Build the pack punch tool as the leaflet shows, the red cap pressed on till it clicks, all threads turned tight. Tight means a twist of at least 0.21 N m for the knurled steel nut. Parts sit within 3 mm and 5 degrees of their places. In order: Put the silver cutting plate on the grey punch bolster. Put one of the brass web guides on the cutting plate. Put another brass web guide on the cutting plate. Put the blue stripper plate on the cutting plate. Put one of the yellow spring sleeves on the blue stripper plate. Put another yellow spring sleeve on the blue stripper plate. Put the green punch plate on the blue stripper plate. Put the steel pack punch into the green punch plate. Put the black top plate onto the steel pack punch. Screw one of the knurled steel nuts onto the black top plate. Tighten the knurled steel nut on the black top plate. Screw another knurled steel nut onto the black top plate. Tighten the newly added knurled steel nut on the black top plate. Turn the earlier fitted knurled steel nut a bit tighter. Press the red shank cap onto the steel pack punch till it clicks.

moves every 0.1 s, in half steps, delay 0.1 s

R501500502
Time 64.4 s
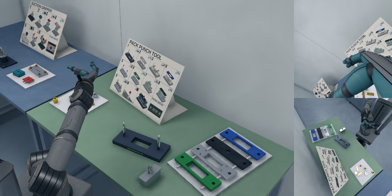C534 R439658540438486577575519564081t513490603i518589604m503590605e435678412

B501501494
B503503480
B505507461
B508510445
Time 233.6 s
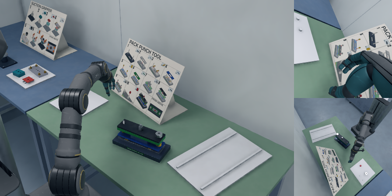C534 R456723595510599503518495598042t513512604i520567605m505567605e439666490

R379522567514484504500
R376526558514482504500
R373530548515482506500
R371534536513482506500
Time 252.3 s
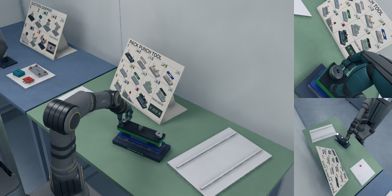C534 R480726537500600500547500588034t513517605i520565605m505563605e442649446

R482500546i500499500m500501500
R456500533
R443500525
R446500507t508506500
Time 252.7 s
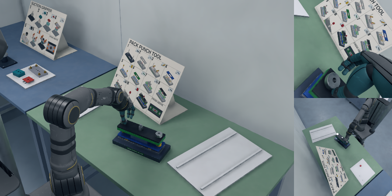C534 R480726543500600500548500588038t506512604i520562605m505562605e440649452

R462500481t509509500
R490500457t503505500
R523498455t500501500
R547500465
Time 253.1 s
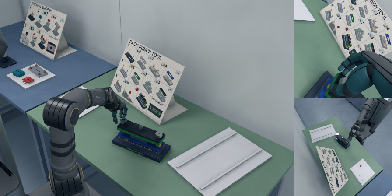C534 R472726541500600500547500588032t514517604i520562605m505562605e441649448

R561500474t499499500
R552500479t499499500m499493499
R534500487
Ri499496500m500499500
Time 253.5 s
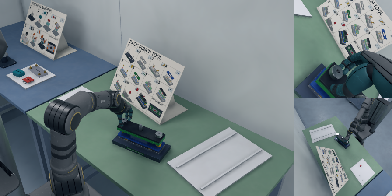C534 R480726537500600500547500588034t513517604i521565605m505563605e443649445

Ri500499500m500501500
hold
hold
R509500520
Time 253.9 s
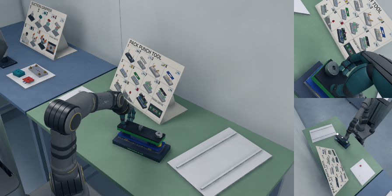C534 R481726536500600500547500588033t513517604i520562605m505562605e443649445

R509500541
R491500549
R466500543
R448500528
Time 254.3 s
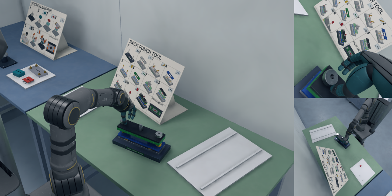C534 R481726542500600500548500588035t510515604i520562605m505562605e441649451

R443500519
R452500495t509508500
R472500467t507509500
R508500453t502503500
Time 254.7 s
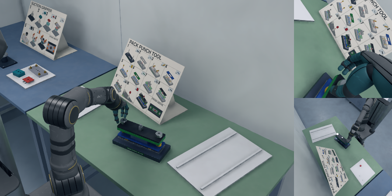C534 R473726544500600500547500588034t513516604i520562605m505562605e440649451

R537498458t499500500e525502460
R558500470
R558502479m499494499
R549502503t499499500m500494499
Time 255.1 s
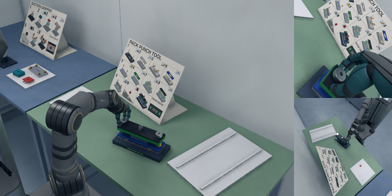C534 R478726538500600501547499588035t513517604i521566606m505564605e444649444

R530502532i498495500m500498500
R497500547i499498500m500500501
R466498543m500501500
R449498530i500501500
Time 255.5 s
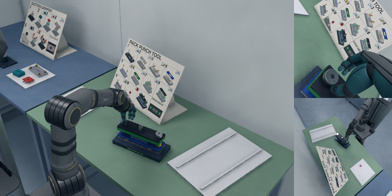C534 R481726542500600500547500588034t510515604i520561605m505562606e441649451

R443498519t506503500
R454500494t509507500
R474500466t507508500
R508500453t501503500
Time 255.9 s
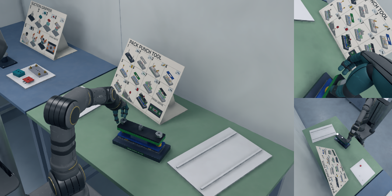C534 R473726544500600500547500588034t513516604i520562605m505562605e441649451

R537498458t499500500e532504458
R556500471t498499500
R558502479m499493499
R548504505i499496499m499494499
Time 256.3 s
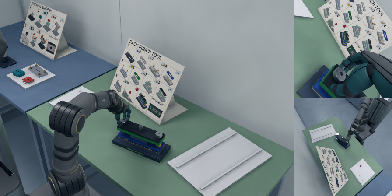C534 R478726538500600500547500588036t513517604i521567606m506564605e446649443

R530502532i499494499m500499500
R497498547i500498500
R468494542
R449496530i500501500
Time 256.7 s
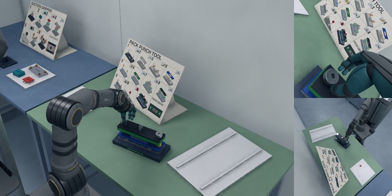C534 R481726542500600500547500588034t510515604i520561605m505562605e443649450

R443498519t505503500
R452500495t508507500
R472500467t507508500
R508498453t502503500
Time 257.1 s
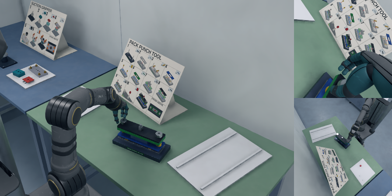C534 R473726543500600500547500588034t513516604i520562605m505562605e442649451

R539496460t499500500
R556500471e530506475
R561502480m499493499e526506489
R548502505i499496500m499494499e516502518
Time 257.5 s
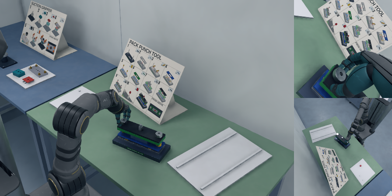C534 R478726538500600501547499588036t513517604i521566605m506564606e449650443

R530502532i499495500m500499500
R496500546i500498500
R467498540m500501500
R449496530i500501500
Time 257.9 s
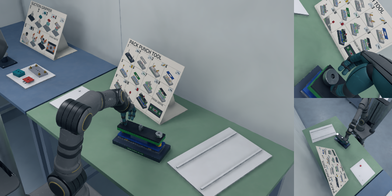C534 R481727542500600500547501588034t511515604i520561605m506562605e450650447

R443498519
R450500495t510506500
R472500467t509509500
R508498453t503503500
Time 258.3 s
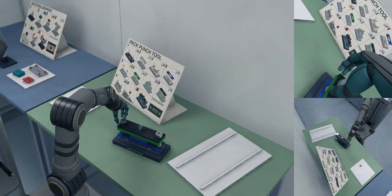C534 R473727543500600500547500588034t513516604i520562605m505562605e446649450

R539496458t499500500
R556498471
R559500476m499493499
R545500483i499496500m499494499
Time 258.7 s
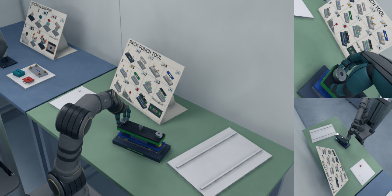C534 R478726538500600500547500588036t513517604i521566606m506565606e451650442

Rm500498499
Rm500501500
Rm500501500
R502500499
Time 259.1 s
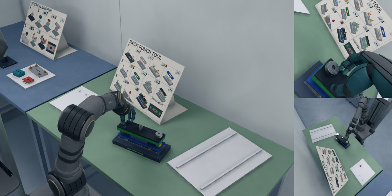C534 R482726536500600500547500588033t513517604i520562606m505562605e453651441

Ri500501500
R504500511
R509502533
R499500547
R475498546
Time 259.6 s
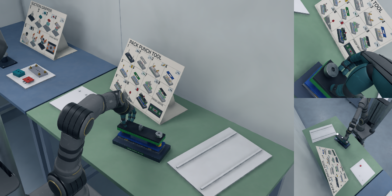C534 R482727538500600500548500588033t513517604i520562606m505562605e452650443

R454496534
R443498525
R446500509t507505500
R460502482t509508500
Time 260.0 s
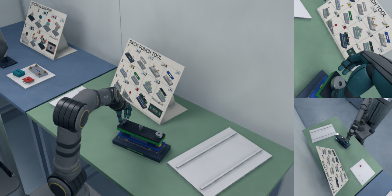C534 R476726544500600500547500588039t508511604i520562606m505562605e447649449

R491500459t504505500
R523496455t500501500
R547496465
R560500472
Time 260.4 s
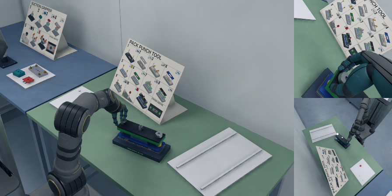C534 R474726539500600501547499588035t514517604i520562606m506567606e450650444

R555502488m499493499
R542500518i498495499e509502528
R516500541m500499500e499500547
R483498546i500499500m500501500
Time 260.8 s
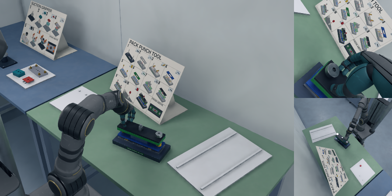C534 R482726538500600500547500588032t513517604i520562605m505561605e453651443

R459498535
R446498526t502501500
R445500512t507504500
R455500485t511508501
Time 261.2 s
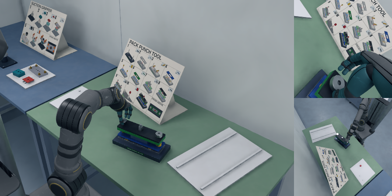C534 R476726544500600500547500588040t507510604i520562605m505562605e450650449

R486500458
R522498453t501502500
R547496463t499499500
R560500472t498499500m499496499
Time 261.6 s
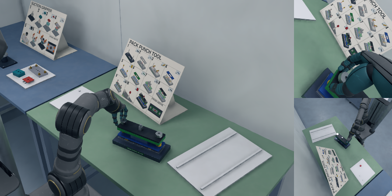C534 R474726539500600501547499588035t514518605i520562605m507568606e451650443

R554500478m499493499
hold
R515500495i499496499m500499500
hold
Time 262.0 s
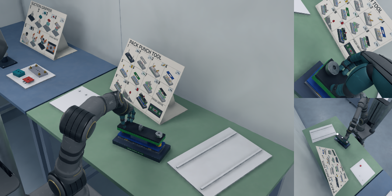C534 R481726536500600500547500588033t513517605i520562605m505561605e454651440

Ri499500500m500501500
Ri500501500
R501500502t500498500i500503500m500503500
R486500515m500502500
R473500532e483494531
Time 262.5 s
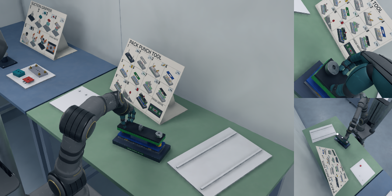C534 R481726536500600500547500588035t513516605i520563605m505563605e454651440

R471500533500508500500
R482500523500518500500
R494500506500518500500
hold
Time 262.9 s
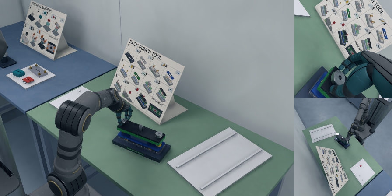C534 R477726541500600500552500585037t513515605i520564605m505564605e450650446

hold
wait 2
R502498499t500506500i500496500m500495500
hold
Rt500506500i500496500m500495500
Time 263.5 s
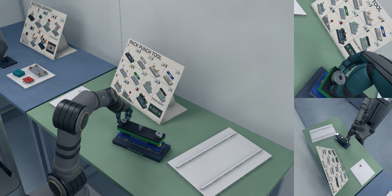C534 R477726540500600500555500584035t513516605i520563605m505563605e448650446

R502498499500504500500t500500499i500496500m500495500
R502498499500528500500i500496500m500495500
R502500499500554500500i500496500m500495500
R500500500500572500500i500496500m500501500
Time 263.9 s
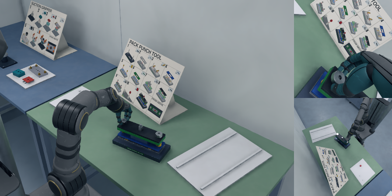C534 R477726540500600500558500582027t513518604i520558605m505557605e447649447

R500500500500578500500t501505500i500499500m500497499
R502500499502576499500t502517496i499493498m499491496
R502500499502572499500t502522494i499490497m499487495
R502500499500564500500
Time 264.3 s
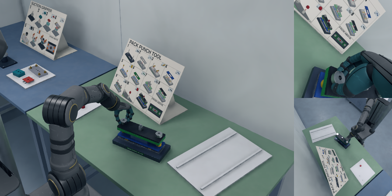C534 R477726540500600500586500551024t512520604i520556605m505556605e438649454

R502500499500556500500t505523492i498489496m500488495e447514551
R502500499500546500500t506526491i497488496m500486494
R501498497500540500500t508529489i497487496m499485494
R501498497500526500500
